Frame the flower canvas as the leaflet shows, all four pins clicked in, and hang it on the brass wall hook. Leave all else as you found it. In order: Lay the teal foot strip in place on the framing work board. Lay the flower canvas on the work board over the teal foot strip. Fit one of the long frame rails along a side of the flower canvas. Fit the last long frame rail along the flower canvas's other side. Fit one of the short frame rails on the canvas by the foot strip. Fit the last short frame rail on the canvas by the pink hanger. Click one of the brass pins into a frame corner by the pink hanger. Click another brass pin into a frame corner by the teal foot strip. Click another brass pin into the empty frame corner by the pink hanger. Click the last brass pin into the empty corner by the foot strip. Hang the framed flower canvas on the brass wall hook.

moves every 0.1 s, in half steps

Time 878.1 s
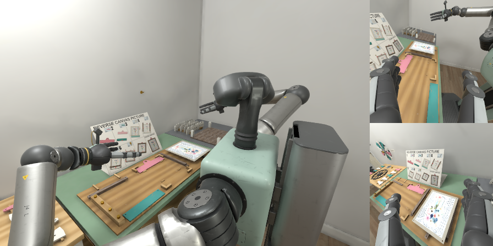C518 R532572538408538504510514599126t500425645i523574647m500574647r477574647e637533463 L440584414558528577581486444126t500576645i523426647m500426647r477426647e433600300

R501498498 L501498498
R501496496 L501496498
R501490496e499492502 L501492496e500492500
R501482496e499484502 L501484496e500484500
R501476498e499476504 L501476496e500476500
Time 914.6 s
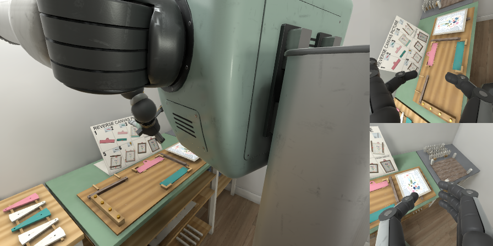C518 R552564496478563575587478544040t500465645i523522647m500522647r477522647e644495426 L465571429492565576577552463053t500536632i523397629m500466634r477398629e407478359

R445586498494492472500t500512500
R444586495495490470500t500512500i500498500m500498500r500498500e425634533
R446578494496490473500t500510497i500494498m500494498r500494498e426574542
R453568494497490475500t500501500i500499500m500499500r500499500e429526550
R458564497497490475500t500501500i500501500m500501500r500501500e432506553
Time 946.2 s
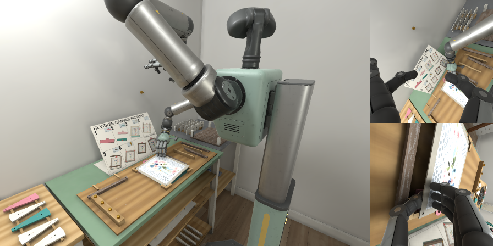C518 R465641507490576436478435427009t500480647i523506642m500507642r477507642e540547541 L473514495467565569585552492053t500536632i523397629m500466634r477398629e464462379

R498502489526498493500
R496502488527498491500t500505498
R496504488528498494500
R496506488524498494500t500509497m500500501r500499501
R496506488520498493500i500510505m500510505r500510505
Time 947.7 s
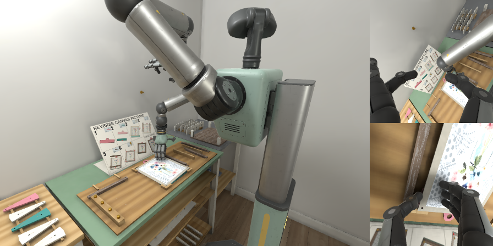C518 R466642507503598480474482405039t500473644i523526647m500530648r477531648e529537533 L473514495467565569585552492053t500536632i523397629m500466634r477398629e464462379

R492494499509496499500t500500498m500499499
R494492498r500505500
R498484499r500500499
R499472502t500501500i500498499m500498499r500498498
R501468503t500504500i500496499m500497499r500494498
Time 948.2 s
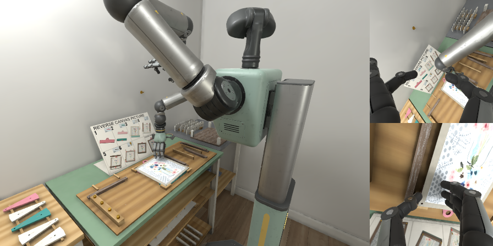C518 R465638507503599483476485404038t500472643i523527646m500528646r477536647e528534532 L473514494467565569585552492053t500536632i523397629m500466634r477398629e464462379

R504470501t500505500i500497499
R504482501m500498500
Rt500496502i500503501m500502501
Rr500496501
Rr500496500
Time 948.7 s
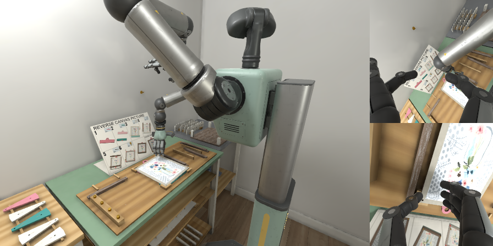C518 R465635507503599483476485404038t500472645i523527647m500528647r477531647e528532533 L473514494467565569585552492053t500536632i523397629m500466634r477398629e464462379

R504498500r500496500
hold
R510500495497504503500
R521502489494508504500
R538504480491514507500
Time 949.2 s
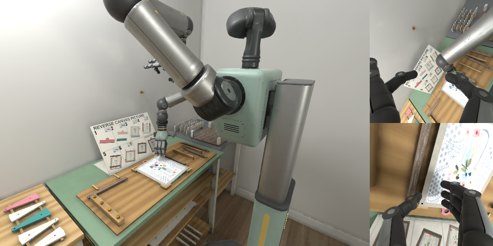C518 R468635506501598481472482406039t500471645i523528647m500528647r477528646e531533536 L473514494467565569585552492053t500536632i523397629m500466634r477398629e464462379

R550506470486518509500
R559506465482522512500
R565508461482526514500e585530561
R559506465482524512500
R548504471486518509500
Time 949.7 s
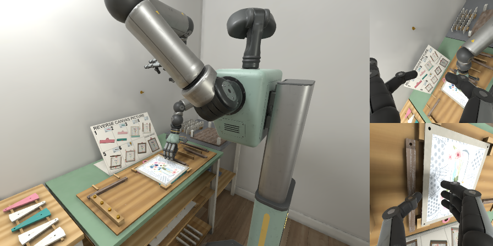C518 R483637496484593468456464418040t500471645i523528647m500528647r477528646e552540552 L474514495467565569585552492053t500536632i523397629m500466634r477398629e464462379

R534506479491512507500
R518512486494508504500
R508514490
R502516494
R500512496
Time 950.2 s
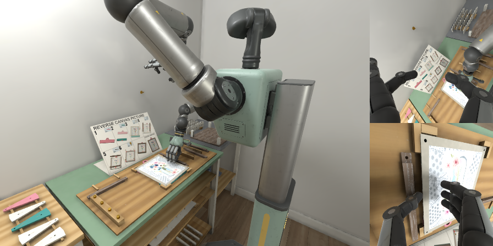C518 R486640494480592465453460421037t500473644i523528647m500528647r477528646e558545555 L473514494467565569585552492053t500536632i523397629m500466634r477398629e464462379

R498510493
R500506494t500496501
R502502494
R504500495t500496501
R505500493t500496500
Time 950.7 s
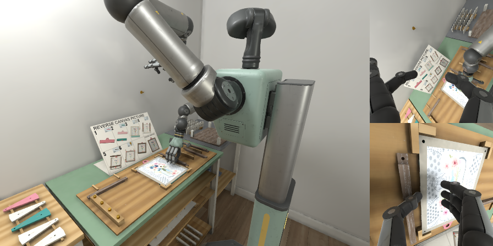C518 R485641492480592466453460421039t500471645i523528647m500528647r477528646e557546554 L473514494467565569585552492053t500536632i523397629m500466634r477398629e464462379

R504502495t500496500
R501502496499500502500
R504502501
R508500507
R507490509
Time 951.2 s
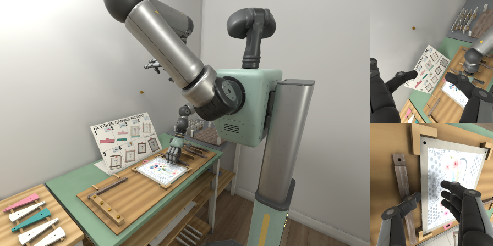C518 R486641493480592465453460421041t500469645i523528647m500528647r477528646e558546554 L473514494467565569585552492053t500536632i523397629m500466634r477398629e464462379

R506476507
R504464501t500501500
R504458501
R504468501t500502500
R502486501
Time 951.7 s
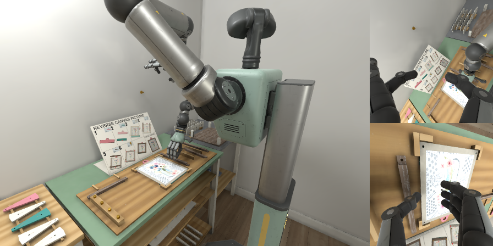C518 R487633493479591465453460421041t500469645i523528647m500528647r477528646e560542556 L473514494467565569585552492053t500536632i523397629m500466634r477398629e464462379

hold
hold
R501496498501500498500i500499500m500499500
R501486503504502495500t500504500i500495500m500496500r500496500
R497474507509502493500t500505500i500494500m500494500r500495500
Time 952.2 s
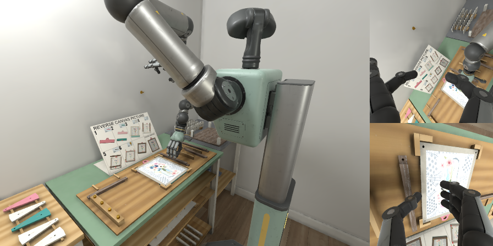C518 R487631494481593467452462421037t500471645i523525647m500526647r477526646e559541556 L473514495467565569585552492053t500536632i523397629m500466634r477398629e464462379

R494464515514504491500t500505500
R491462522520506486500t500501500i500499500m500499500r500500501e453454482
R486472535524508482500t500504499i500497499m500498499r500498500e442454473
R483490543526508482500t500501500i500499500m500499500r500499500e440466466 Le502496501
R485512539526508482500t500502500i500498500
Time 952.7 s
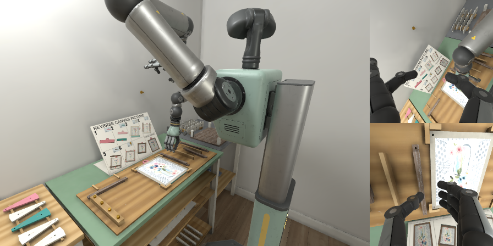C518 R483626504494599488443486419029t500476645i523521647m500522646r477523647e547531551 L473514494467564569585552492053t500536632i523397629m500466634r477398629e464462379

R489530528523508485500t500504499i500498499m500497499r500497499
R495536519517506489500t500501500i500501500m500499500r500498500
R497526514514504492500i500501500
R502514507
hold
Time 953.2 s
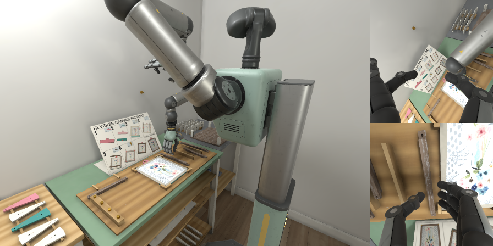C518 R482633508502600500439501421026t500477644i523521646m500521647r477522647e538532543 L473514494467565569585552492053t500536632i523397629m500466634r477398629e464461379

hold
hold
R503512499
R506526502500498500500
R507534503500496500500
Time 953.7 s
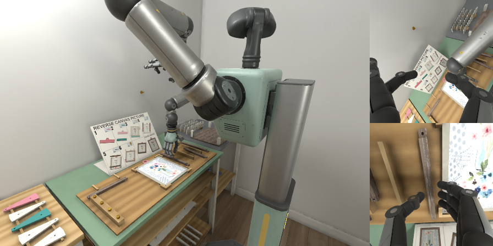C518 R483636508502600500440501420026t500477644i523521646m500521647r477521647e538534543 L473514494467565569585552492053t500536632i523397629m500466634r477398629e464461379

R507536503501496503500
R507534503501496503500
R506522502
R504518500
R503514499
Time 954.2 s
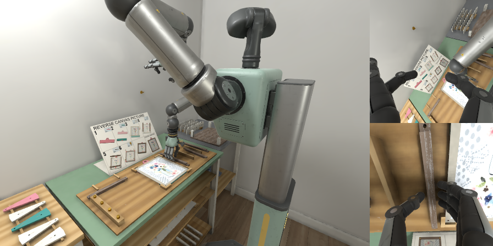C518 R484644509501600500442500419026t500477644i523521646m500521647r477521647e539538543 L473514494467565569585552492053t500536632i523397629m500466634r477398629e464461379

R500508500
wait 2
Rt500501500i500499500m500498500r500498500
R503498499t500504500i500495500m500495500r500495500
Rr500495500
Rt500504500i500495500m500495500r500495500
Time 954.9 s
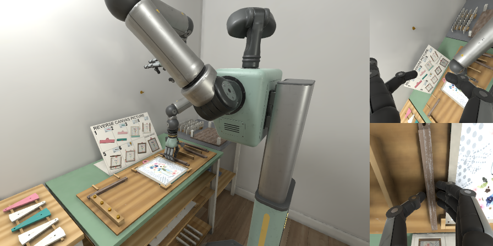C518 R483645509501600500442500419021t500479644i523518646m500518647r477518647e538539542 L473514494467565569585552492053t500536632i523397629m500466634r477398629e464461379

Rt500504500i500495500m500495500r500495500
Rt500504500i500495500m500495500r500495500
Rt500504500i500495500m500495500r500495500
Rt500499500i500499500m500499500r500499500
Rt500508497i500497498m500496498r500496498
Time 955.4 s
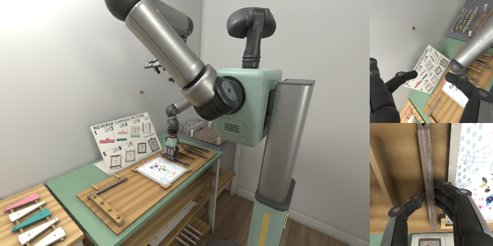C518 R483645509501600500442500419015t500481645i523513647m500513647r477513647e538539542 L473514494467565569585552492053t500536632i523397629m500466634r477398629e464461379

Rt500516494i500493497m500493497r500493497
Rt500522490i500490496m500490496r500490496
Rt500520491m500490496r500490496
Rt500520491i500489496m500489496r500489496
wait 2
R503482499
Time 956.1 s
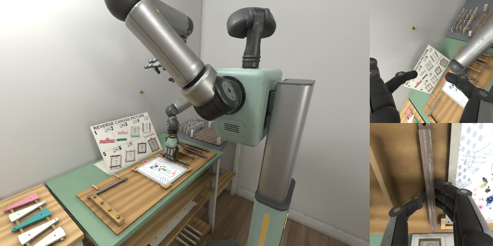C518 R483645509501600500442500419011t500484644i523513646m500513647r477513647e538539542 L473514494467565569585552492053t500536632i523397629m500466634r477398629e464461379

R503464499
R500446489e497466503
R499442474
R497462452499504502500
R497494437500506504500
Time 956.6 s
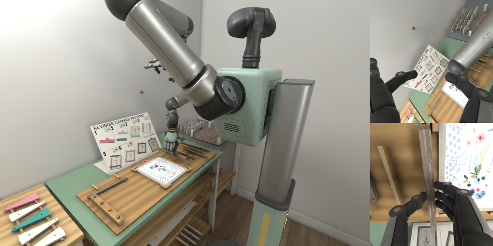C518 R483634504500600500441500419011t500484644i523513646m500513647r477513647e537533542 L473514494467565569585552492053t500536632i523397629m500466634r477398629e464461379

R498510445501504509500
R500514468500502511500
R503510488
R503502497499500504500
hold
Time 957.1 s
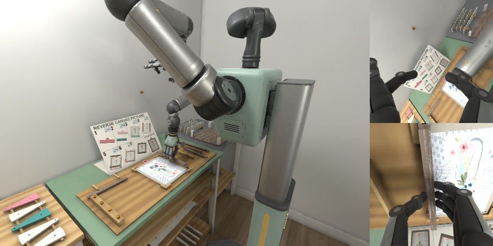C518 R482636496494600500439496421011t500484644i523513646m500513647r477513647e536536541 L473514494467565569585552492053t500536632i523397629m500466634r477398629e464461379

hold
R501506498
R500514500
R502518501
R503516499499500502500
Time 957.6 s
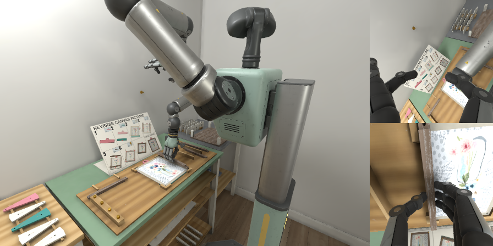C518 R482639496494600500439496421011t500484644i523513646m500513647r477513647e536537540 L473514494467565569585552492053t500536632i523397629m500466634r477398629e464461379

R506510496
R509502495
R509502495499500497500
R503506497496500494500
R503508499494500493500
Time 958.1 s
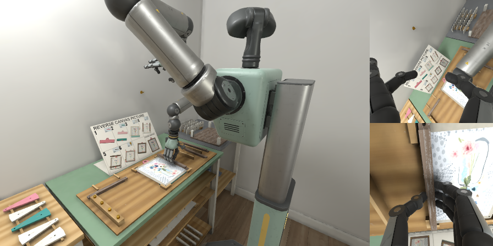C518 R483641495495600499439496421011t500484644i523513646m500513647r477513647e536539540 L473514494467565569585552492053t500536632i523397629m500466634r477398629e464461379

R504508500496498494500
R506504502
R506502507499500497500
hold
Rt500515494i500491497m500491497r500491497
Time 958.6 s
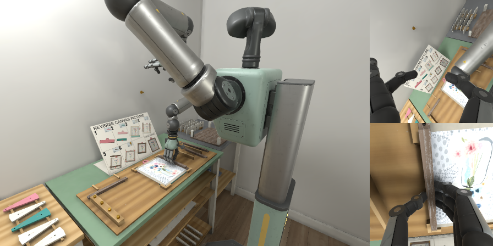C518 R483642496498600496439496421011t500484644i523513646m500513647r477513647e536540540 L473514494467565569585552492053t500536632i523397629m500466634r477398629e464461379

R502500501t500505498i500497499m500497499r500497499
Rt500499500i500501500m500501500r500500499
Rr500501500
Rt500499500i500501500m500501500
Rt500499500r500501500
Rt500497500i500503500m500503500r500502500
Rt500494500i500507499m500507499r500507499
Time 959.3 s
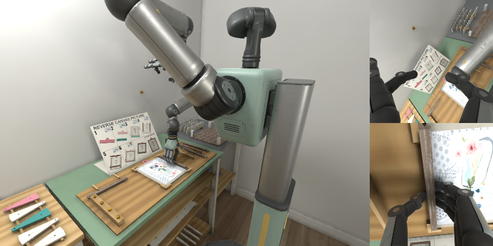C518 R483643496498600496439496421017t500481645i523516647m500516647r477516647e536540540 L473514494467565569585552492053t500536632i523397629m500466634r477398629e464461379

hold
Rt500497500i500504500m500504500r500504500
R503496499
R503486499t500501500
R502472501
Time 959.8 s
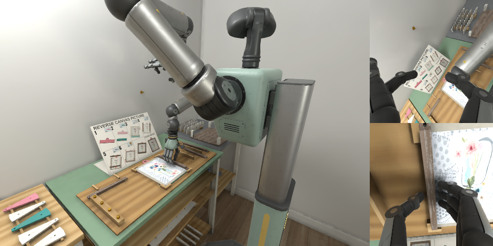C518 R483642496498600496439496421027t500477645i523522647m500522647r477521647e536539540 L473514494467565569585552492053t500536632i523397629m500466634r477398629e464461379

R501460498503500499500e494472500
R501456498505500498500e489466496
R503460499504500495500e488470493
R501464498503500497500e490468494
R503480499e491478494
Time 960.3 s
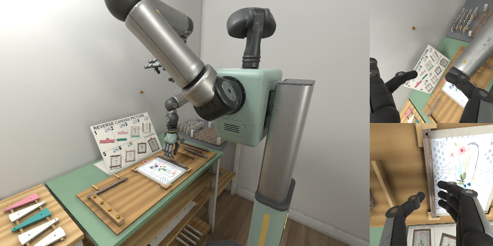C518 R483631496500600499439499421026t500478645i523522647m500522647r477521647e534531540 L473514494467565569585552492053t500536632i523397629m500466634r477398629e464461379

R503494499
hold
R502498501
hold
hold
R512498513t500499500
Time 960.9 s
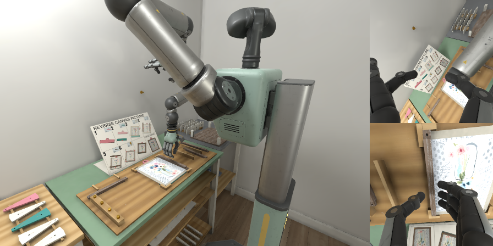C518 R483631496500600499439500421026t500478645i523522647m500522647r477521647e534530540 L473514494467565569585552492053t500536632i523397629m500466634r477398629e464461379

R522500530
R532500549
R542500564501500498500
R550500575501498498500
R552502581
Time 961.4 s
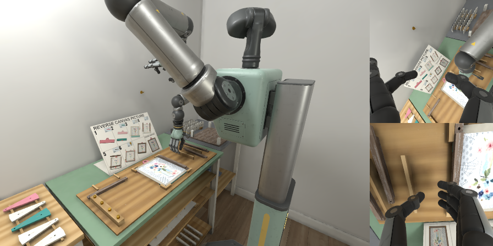C518 R493631513501600500440500420027t500477645i523522647m500522647r477521647e545529549 L473514494467565569585552492053t500536632i523397629m500466634r477398629e464461379

R555502584e571490545
R556500582e568486540
R553500583
R554500581
R551500582
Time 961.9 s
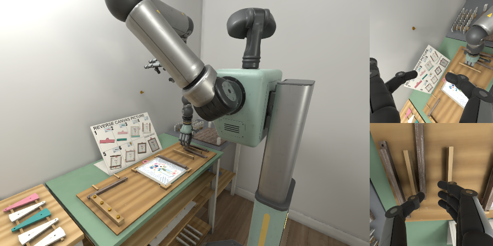C518 R508632536501600500440500420027t500477645i523522647m500521647r477521647e566527560 L473514495467565569585552492053t500536632i523397629m500466634r477398629e464462379

R552502581501498498500
R549500577e556492516
R544498569e549488511
R535498552
R525500535
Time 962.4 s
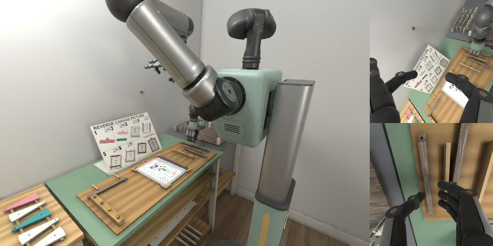C518 R520632554501600500441501419027t500477645i523521647m500521647r477521647e581525565 L474514495467565569585552492053t500536632i523397629m500466634r477398629e465462379

R512498518
hold
hold
hold
hold
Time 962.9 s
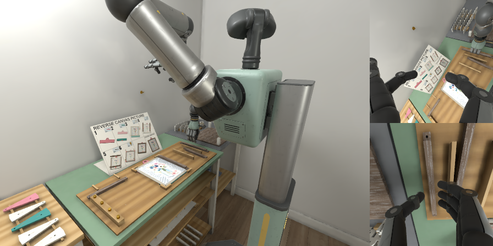C518 R521632555502600500441501420027t500477645i523521647m500521647r477521647e583525565 L473514495467565569585552492053t500536632i523397629m500466634r477398629e465462379

hold
R499498497
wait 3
R501512498
R501526498
R501538498499498502500
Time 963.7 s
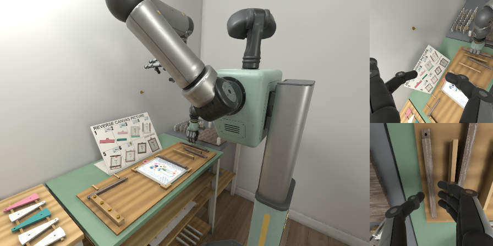C518 R520636555501600500441501419027t500477645i523521647m500521647r477521647e582526565 L473514495467565569585552492053t500536632i523397629m500466634r477398629e465462379

R500542500
R500534500
R501524498
R501518496502498501500
R503514497
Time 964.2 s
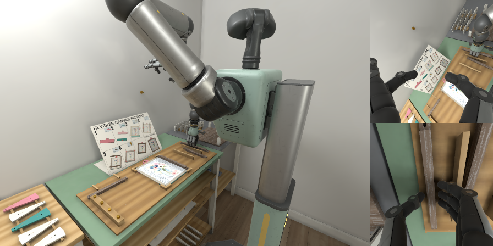C518 R520644555501600500442500419027t500477645i523521647m500521647r477521647e581531564 L473514495467565569585552492053t500536632i523397629m500466634r477398629e465462379

R501508498
hold
R501498498
Rt500501500i500498500m500498500r500498500
Rt500504500i500495500m500494500r500495500
Ri500495500r500495500
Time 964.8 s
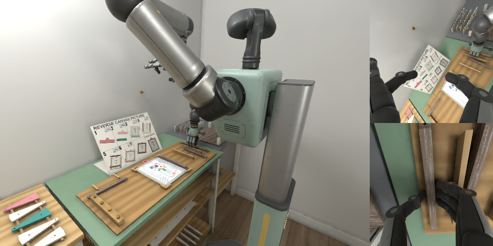C518 R520645556501600500442500418022t500478645i523519647m500518647r477518647e580532564 L473514495467565569585552492053t500536632i523397629m500466634r477398629e465462379

Rt500504500i500495500m500494500r500495500
Rt500504500i500495500m500494500r500494500
Rt500504500i500495500m500494500r500495500
Rt500504501i500495500m500494500r500494500
Rt500499500i500495500m500499499r500499499
Rt500507497i500496498m500495497r500496498
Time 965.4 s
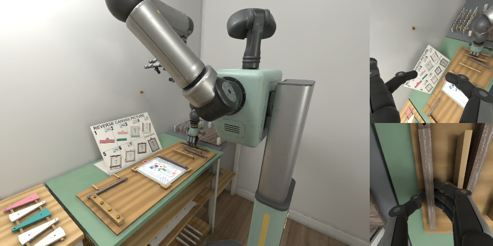C518 R520645556501600500442500419014t500481646i523513647m500513648r477512647e580532564 L473514495467565569585552492053t500536632i523397629m500466634r477398629e465462379

Rt500516493i500493497m500492496r500492497
Rt500523490i500491496m500489496r500489496
Ri500491496
Ri500490496m500489496
hold
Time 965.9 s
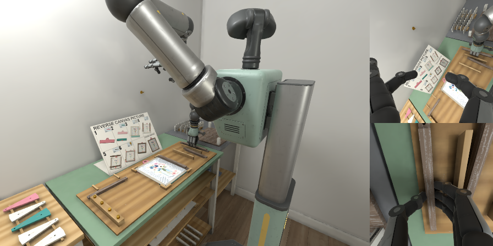C518 R520645556501600500442500419011t500483645i523512647m500512647r477512647e580532564 L473514495467565569585552492053t500536632i523397629m500466634r477398629e465462379

Rt500520491
R501496498
R501478498
R500458496
R488446480e494468500
R476446463
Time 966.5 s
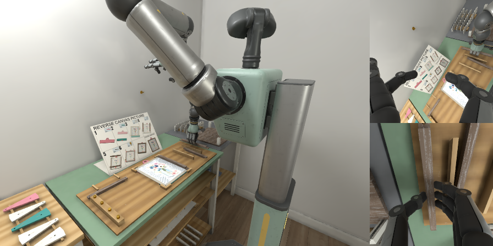C518 R518636553500600500442500419011t500483645i523512647m500512647r477512647e581528564 L474514495467565569585552492053t500536632i523397629m500466634r477398629e464461379

R458462438
R447488417
R440498408500502500500
R438500407e411510469
R440498408
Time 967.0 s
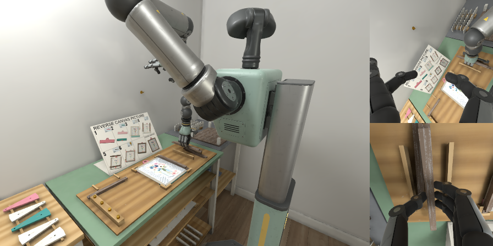C518 R503634531500600500441500419011t500483645i523512647m500512647r477512647e564528560 L473515495467565569585552491053t500536632i523397629m500466634r477398629e464461379

R440496406
R441498408
R440500408500502500500
R441500410e420510441
R440500408e419508432
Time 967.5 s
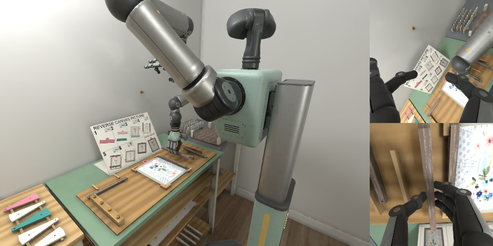C518 R486634506501600500440501420011t500483645i523512647m500512647r477512647e541531546 L473514495467565569585552492053t500536632i523397629m500466634r477398629e465462379

R441498410e428508431
R441498408e434510427
R441500408e435512419
R443500411e439510414
R441502408499502502500
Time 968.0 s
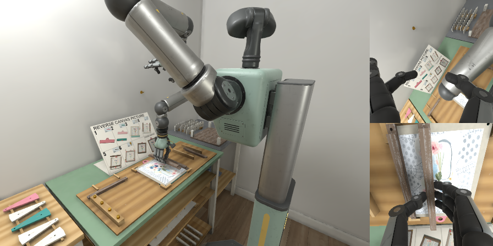C518 R469634481501600500440501420011t500483645i523512647m500512647r477512647e523533525 L473515494467565569585552492053t500536632i523397629m500466634r477398629e464461379

R442502413500502506500
R446506414499500508500
R454510426501500509500
R461510440501500509500
R476506458499500508500
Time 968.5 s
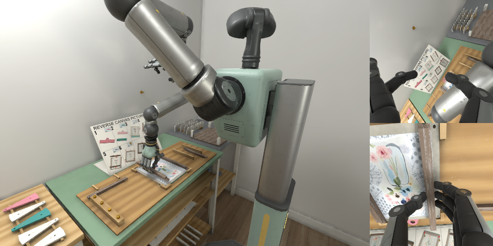C518 R455637461495600500440497420011t500483645i523512647m500512647r477512647e513537503 L473514494467565569585552492053t500536632i523397629m500466634r477398629e464461379

R489502479
hold
hold
hold
R502498501
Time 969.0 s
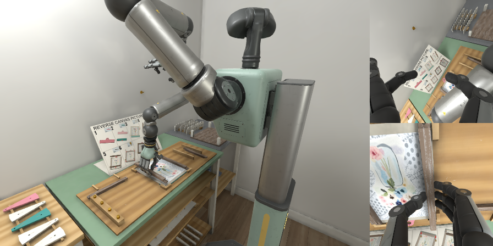C518 R454637460494600500440496420011t500483645i523512647m500512647r477512647e513538501 L473514494467565569585552492053t500536632i523397629m500466634r477398629e464461379

hold
R503506499502500501500
R503518499
R506520496
R511510494
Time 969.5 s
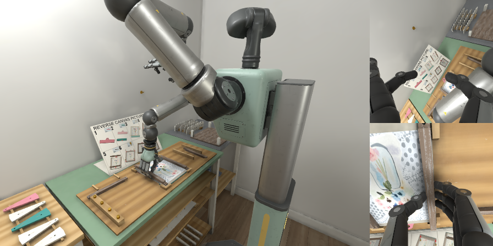C518 R455641459493600501440496420011t500483645i523512647m500512647r477512647e513540500 L473514494467565569585552492053t500536632i523397629m500466634r477398629e464461379

R510502495
R506504500497500497500
R504508500496500494500
R503508499494500493500
R501506498
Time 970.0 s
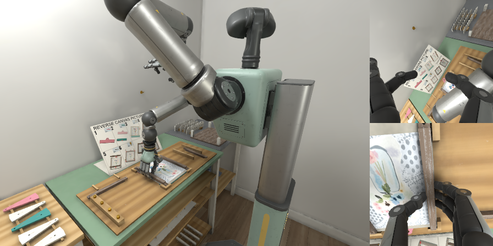C518 R455643459497600497440496420011t500483645i523512647m500512647r477512647e513541499 L473514494467565569585552492053t500536632i523397629m500466634r477398629e464461379

R498502495
R498498495
R499498497500500500500
R500500500t500511496i500494498m500495498r500494498
Rt500501500i500500501m500500501r500500501
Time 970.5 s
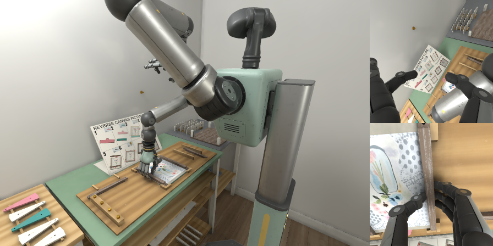C518 R454643459498600497440496420012t500483645i523512647m500512647r477512647e513542497 L473514494467565569585552492053t500536632i523397629m500466634r477398629e464461379

Rt500499500i500501500m500501500r500501500
hold
Rt500499499i500501499m500501499r500501499
Rt500499500i500502500m500502500r500502500
Rt500495500i500505500m500505500r500505500
Rt500494500i500507500m500507500r500508500
Rt500493501r500506500
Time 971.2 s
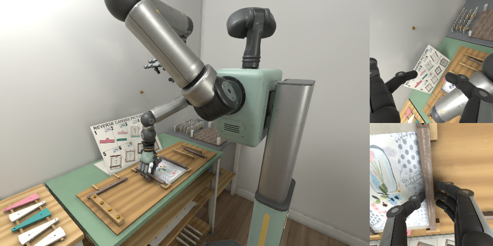C518 R454643458498600497440496420021t500478644i523517647m500517647r477517647e513542497 L473514494467565569585552492053t500536632i523397629m500466634r477398629e464461379

Rt500494501
R502492501t500494501
R504480501
R504466501501500498500t500499500
R502456501503500497500t500503500e493468491
